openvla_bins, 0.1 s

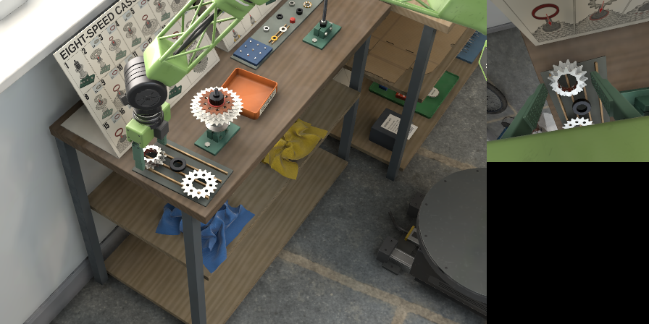R -220 -21 1811, -4 61 79, 51 -66 54, 79. Base. Camera 1427, 1 -63 -78

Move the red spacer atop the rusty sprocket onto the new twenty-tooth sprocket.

129 116 114 128 127 127 195 128 128 128
